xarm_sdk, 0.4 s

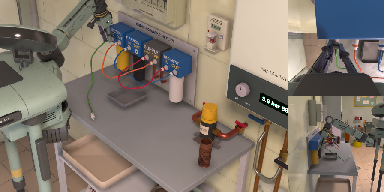R 770 407 214, 28 8 -96, 4 -100 -8, 14. Base. Camera -373 -1306 1190, 53 66 -54, 78 -62 0
arm.set_servo_cartesian([769.6, 406.7, 213.6, -175.5, -16.4, 1.2])
arm.set_gripper_position(102)
base.move(0.0, 0.0, 0.0)

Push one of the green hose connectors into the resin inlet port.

arm.set_servo_cartesian([769.1, 406.2, 213.6, -175.5, -16.4, 1.2])
arm.set_gripper_position(209)
base.move(-0.6, -0.1, 0.0)
